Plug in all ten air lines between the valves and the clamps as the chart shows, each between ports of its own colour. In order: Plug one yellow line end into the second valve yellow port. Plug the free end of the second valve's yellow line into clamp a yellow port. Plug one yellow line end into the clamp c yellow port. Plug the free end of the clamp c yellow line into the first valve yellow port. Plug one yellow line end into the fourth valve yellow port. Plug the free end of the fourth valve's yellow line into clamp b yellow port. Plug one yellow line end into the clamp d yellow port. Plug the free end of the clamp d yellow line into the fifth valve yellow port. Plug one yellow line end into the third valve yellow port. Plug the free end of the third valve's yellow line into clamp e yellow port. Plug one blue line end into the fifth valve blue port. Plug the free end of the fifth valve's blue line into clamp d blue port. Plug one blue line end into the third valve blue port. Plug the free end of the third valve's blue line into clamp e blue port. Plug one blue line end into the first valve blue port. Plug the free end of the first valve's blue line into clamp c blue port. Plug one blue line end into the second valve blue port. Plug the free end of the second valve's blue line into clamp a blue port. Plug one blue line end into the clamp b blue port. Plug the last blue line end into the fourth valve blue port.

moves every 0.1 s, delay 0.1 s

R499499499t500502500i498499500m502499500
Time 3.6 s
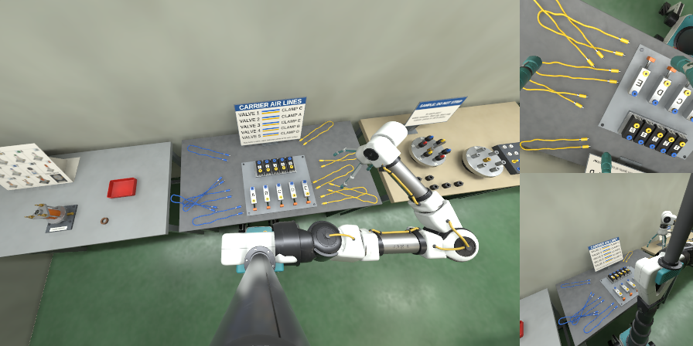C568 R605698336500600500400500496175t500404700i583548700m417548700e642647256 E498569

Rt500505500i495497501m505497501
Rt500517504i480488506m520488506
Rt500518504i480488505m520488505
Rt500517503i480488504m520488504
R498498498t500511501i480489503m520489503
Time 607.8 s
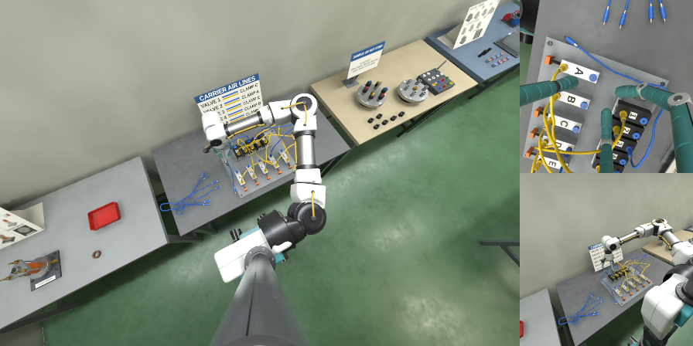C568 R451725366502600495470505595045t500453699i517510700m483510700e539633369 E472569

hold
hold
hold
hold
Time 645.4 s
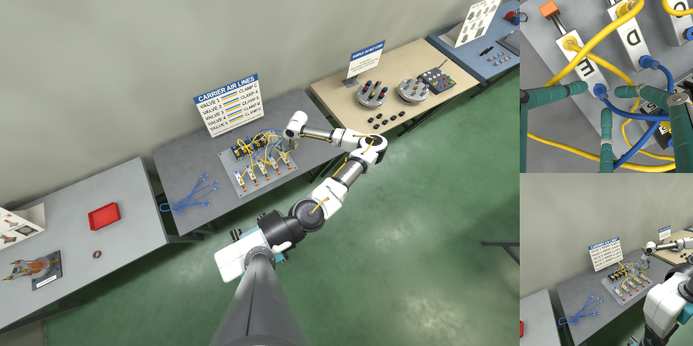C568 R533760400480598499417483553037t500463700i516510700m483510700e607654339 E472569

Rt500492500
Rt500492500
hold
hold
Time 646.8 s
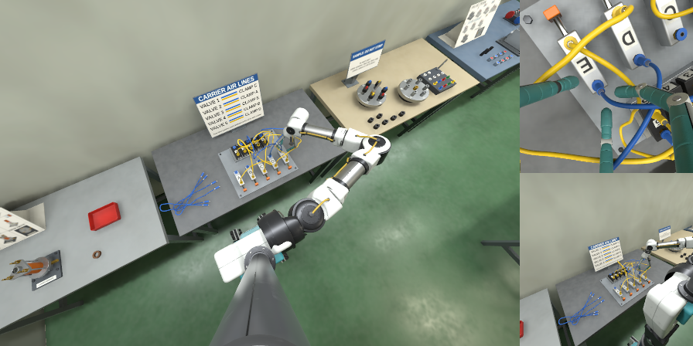C568 R533753400480598499417483553044t500453700i516510700m484510700e608654337 E472569

R499448498
R499442499
R499440498
R499440498
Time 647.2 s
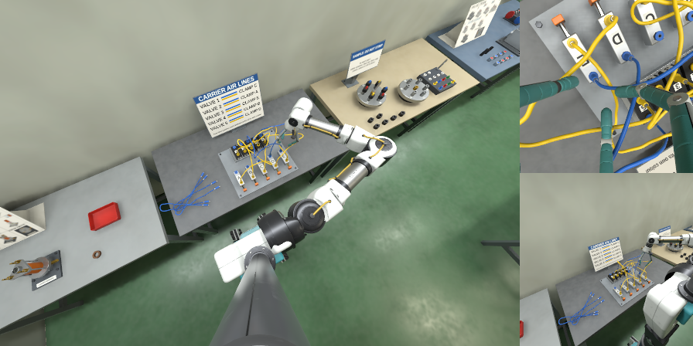C568 R533732400480598500417483553044t500453700i517510700m483510700e611651334 E472569

R499443498
R499461498
hold
R500494499
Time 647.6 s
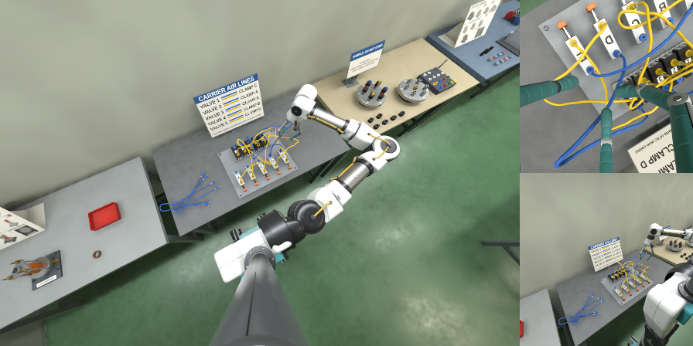C568 R533718400480598500417483553044t500453700i517510700m483510700e611649334 E472569

hold
hold
hold
hold
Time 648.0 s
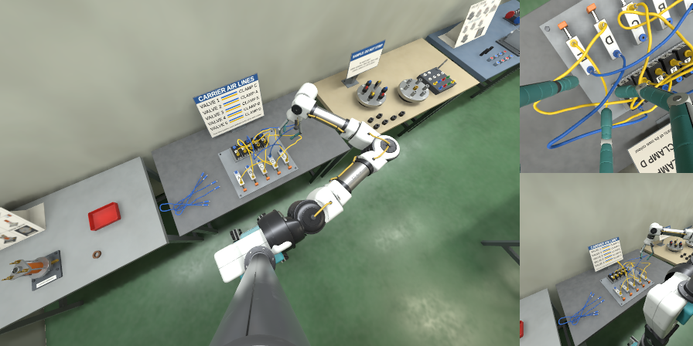C568 R533718400480598499417483553044t500453700i517510700m483510700e611649334 E472569

hold
hold
hold
hold
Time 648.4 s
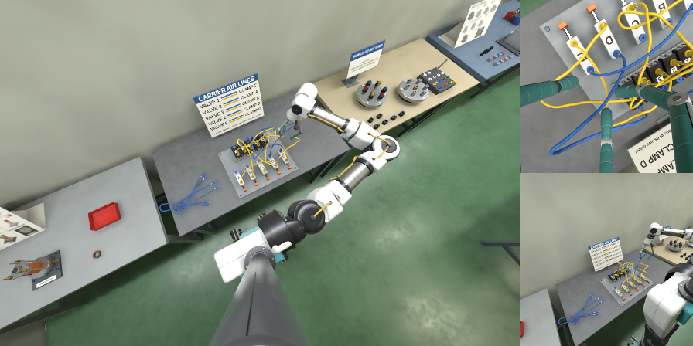C568 R533718400480598499417483553044t500453700i517510700m483510700e611649334 E472569

hold
hold
hold
hold
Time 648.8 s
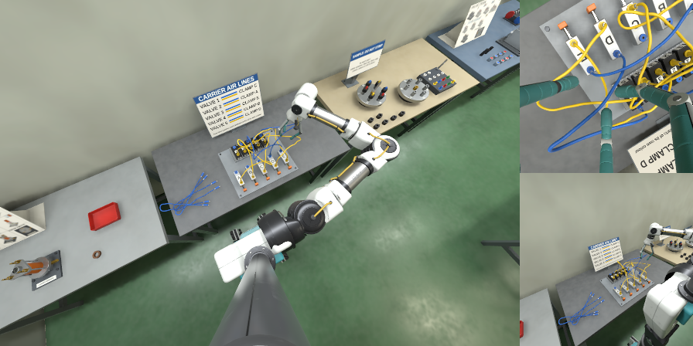C568 R533718400480598499417483553044t500453700i517510700m483510700e611649334 E472569

hold
hold
hold
hold
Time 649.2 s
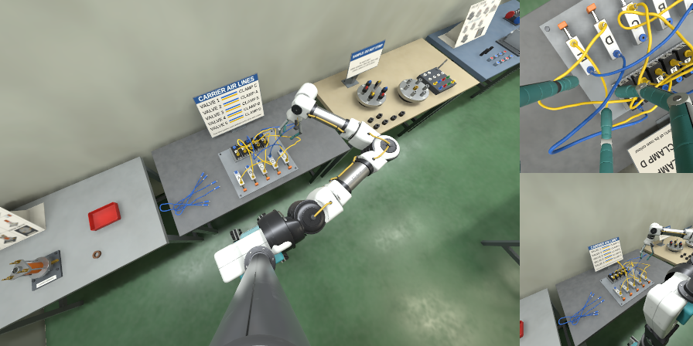C568 R533718400480598499417483553044t500453700i517510700m483510700e611649334 E472569

hold
R493492494500498498500
R486485489500496496500
R479477485500493493500
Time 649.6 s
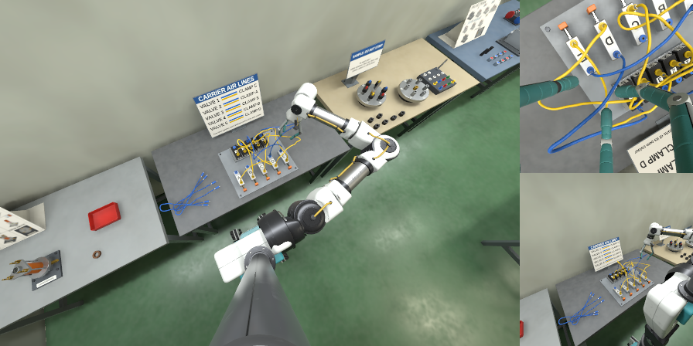C568 R532717400481598499416484552044t500453700i517510700m483510700e610649334 E472569

R476474483500492492500
R474472482500491492500
R474472481500491492500
R474473481500491492500
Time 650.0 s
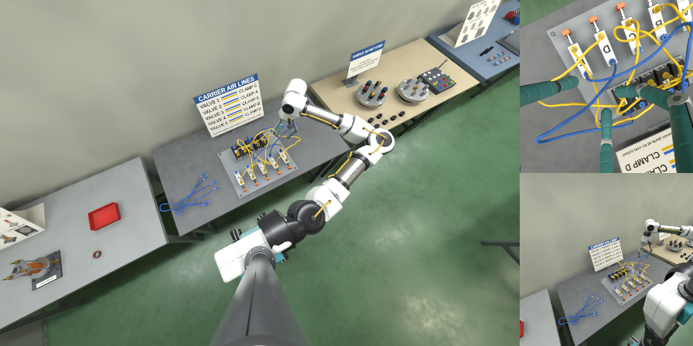C568 R524707393491600498410493542044t500453700i517510700m483510700e604645341 E472569

R474473481501491492500
R472473480501491492500
R469475477501490492500e474483519
R462480474501489494500e472483519
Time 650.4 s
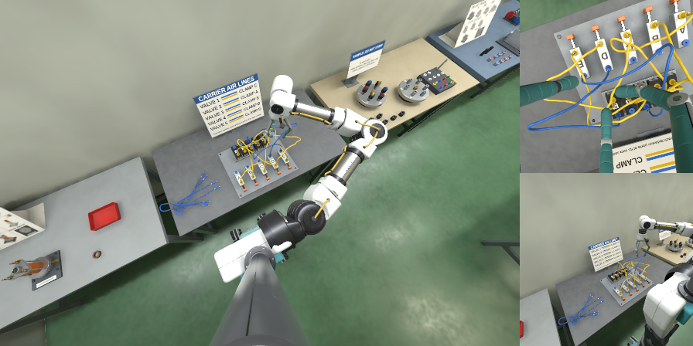C568 R515699387501600498405502532044t500453700i517510700m483510700e595640348 E472569

R455486471500487496500e470483519
R450492469500486498500e468486519
R448496468500485499500e466489519
R447499467500485500500e464490518
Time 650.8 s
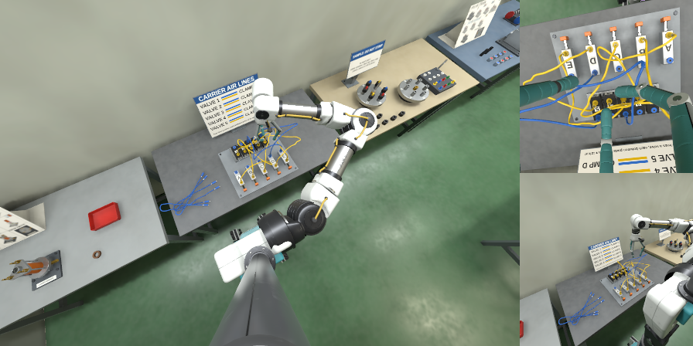C568 R502695379505600500402505519044t500453700i517510700m483510700e587635354 E472569

R447499466500485500500e463490517
R447499466499486500500
R446499466500486500500
R445500467499485500500
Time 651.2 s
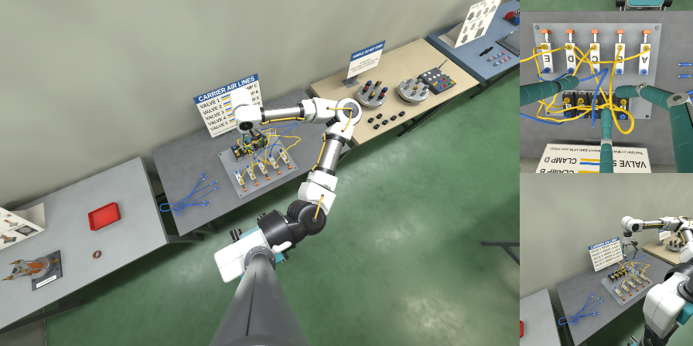C568 R482695367506600501400506499044t500453700i517510700m483510700e568630362 E472569

R444501467500485499500e447492513
R443502467500484497500e440491511
R442503467501484496500e434489507
R440504467501484495500
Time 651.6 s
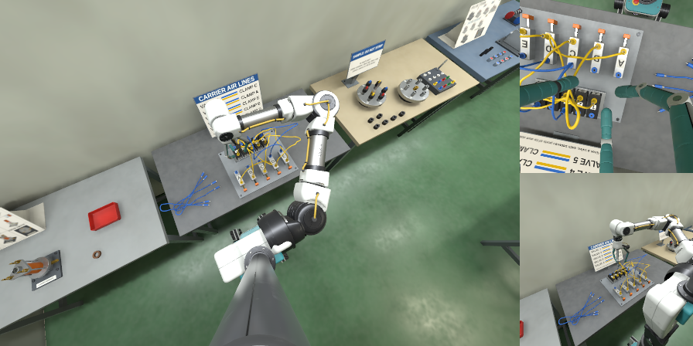C568 R463696356509600502402509480044t500453700i517510700m483510700e546626366 E472569

R439504467502485494500
R439505466502485493500
R439506466503484493500
R441509467503484494500
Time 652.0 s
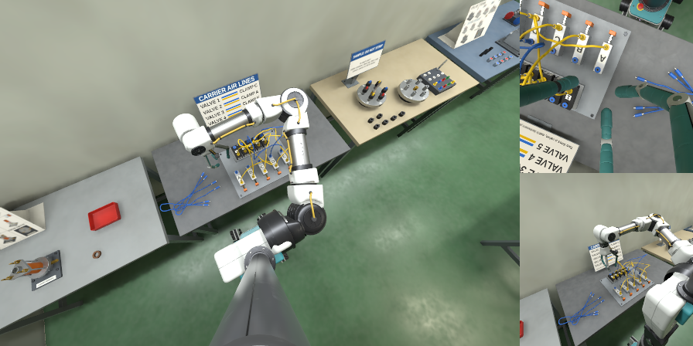C568 R443698345517598506409518463044t500453700i517510700m483510700e519624364 E472569

R445514469503485494500e431503480
R455524474503488495500
R465534480503491497500
R479541487502494499500
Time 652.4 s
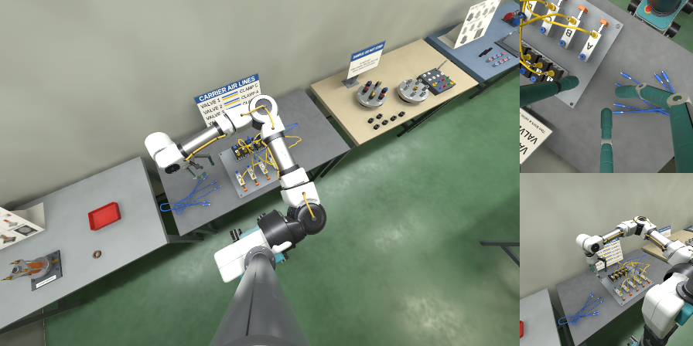C568 R427706337522597513417526450044t500453700i517510700m483510700e497627358 E472569

R489543493
R496544497
R499544498
R500544499e496522502
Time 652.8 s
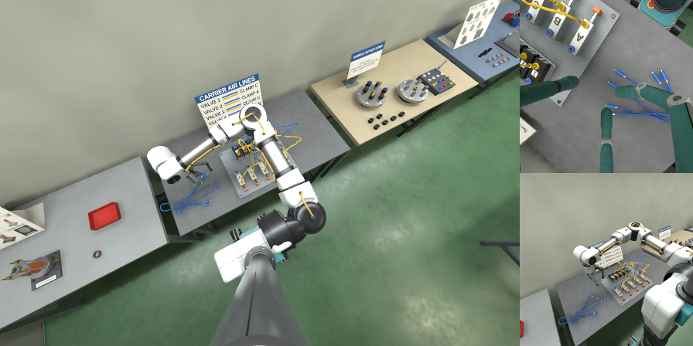C568 R424719336522596514419526448044t500453700i517510700m483510700e493634358 E472569

R500544498
R500544498
R500544498
R499544498
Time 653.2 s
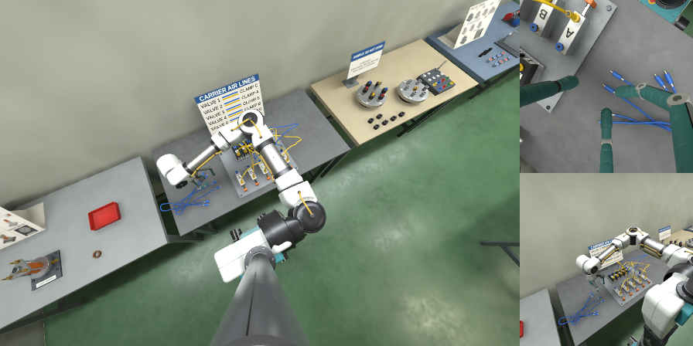C568 R424735336522597514419526448044t500453700i517510700m483510700e492642358 E472569

R499544499
R499544499
R500543499
R500543498e494524496
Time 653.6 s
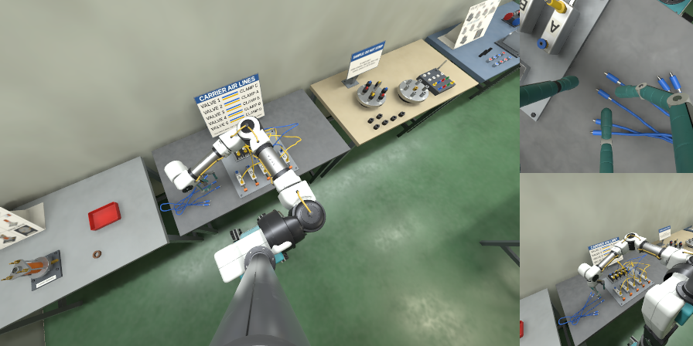C568 R424750336522597514419526448044t500453700i517510700m483510700e490651358 E472569

R500543498
R499543498
R500543498
R500537499
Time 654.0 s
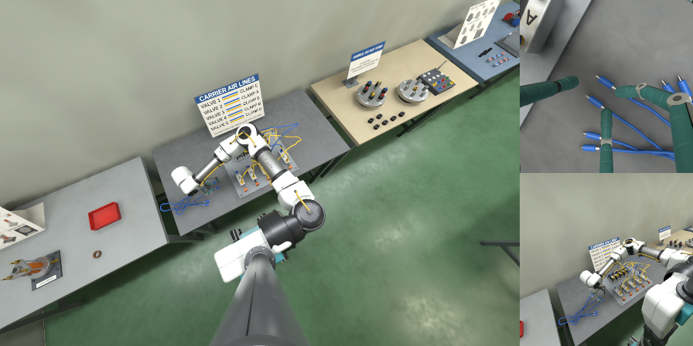C568 R424766335522597514419526448044t500453700i517510700m483510700e488660356 E472569

R500529499
R500517499
hold
hold
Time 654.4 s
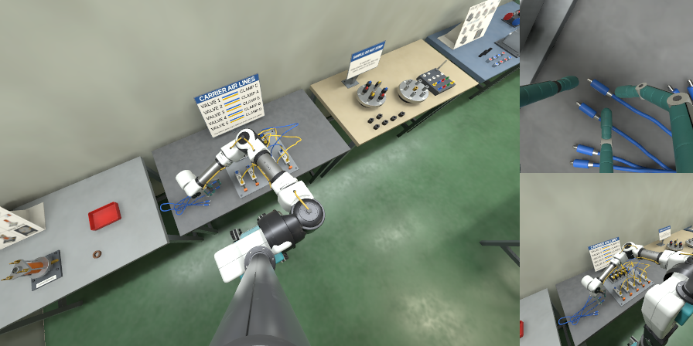C568 R424775336522597514419526448044t500453700i517510700m483510700e487668355 E472569

hold
Ri497498500m503498500
hold
Rm503498500
hold
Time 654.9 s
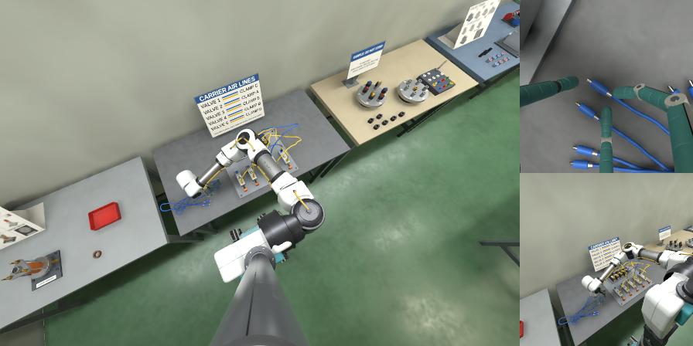C568 R424775336522597514419526448039t500453700i514508700m487508700e487668355 E472569

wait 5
R498505499500500499500
R498510499500501498500
R498513498
R499511498
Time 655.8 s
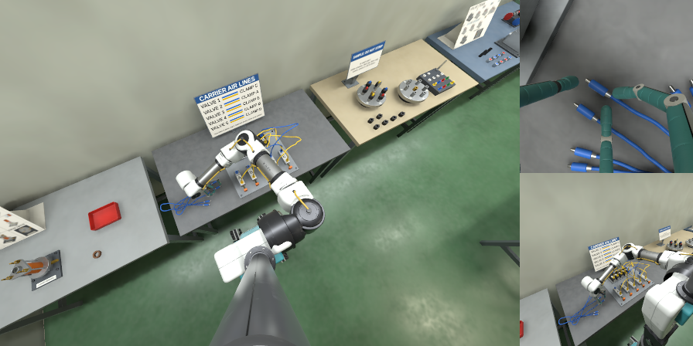C568 R424778336523596514419527448039t500453700i514508700m487508700e486669354 E472569

R500510499
R500509499
R499506499
hold
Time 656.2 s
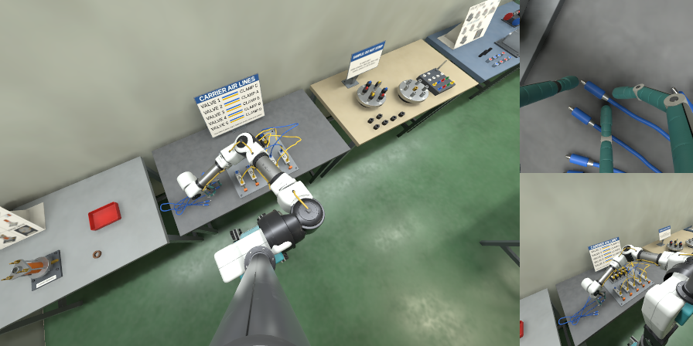C568 R424781336523596514419527449039t500453700i514508700m487507699e485672353 E472569

Ri499501500m499501500
Ri499502500m499503500
Ri498503500
Ri492499500m507498500
Rm507499501
Ri496499501m505499501
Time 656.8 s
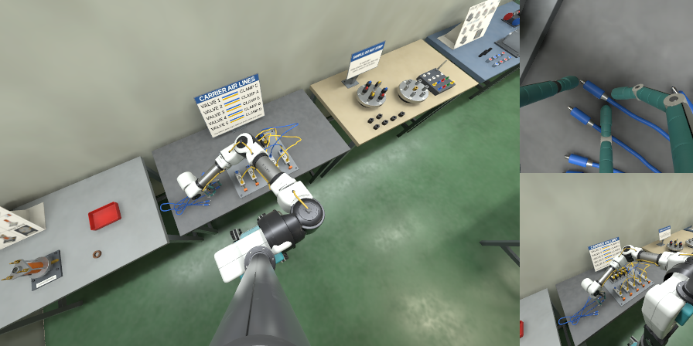C568 R424782336523596514419527449036t500453700i511507699m488507699e485672353 E472569

Ri501501501m498502501
Ri503502501m496503501
Ri504502502m495503502
Ri506502502m495503502
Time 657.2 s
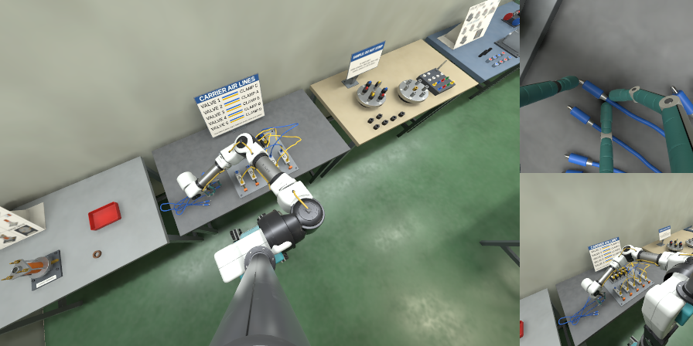C568 R424781336523596514418527449033t500453700i509506700m491506700e485672353 E472569

hold
hold
hold
R501492498501500500500e500492502
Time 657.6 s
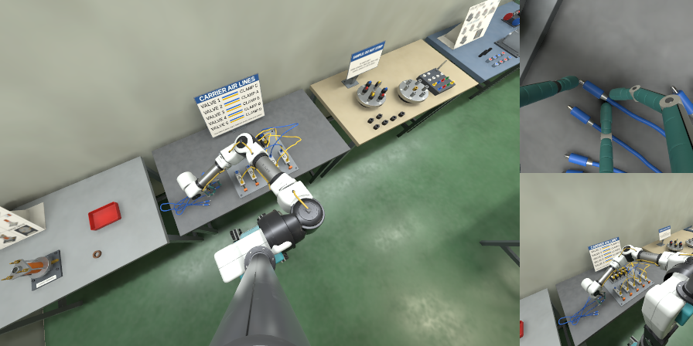C568 R424781336523596514418527449034t500453700i510506700m490506700e485672353 E472569

R501483498501501500500
R502475494501503500500
R503474488500505500500
R504482478500509500500
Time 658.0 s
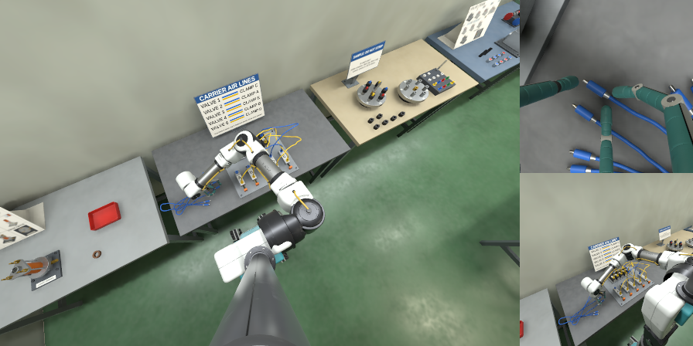C568 R424776335523596514417527451040t500453700i514508702m486508702e486667354 E472569

R504491480500508500500
R502497486
hold
hold
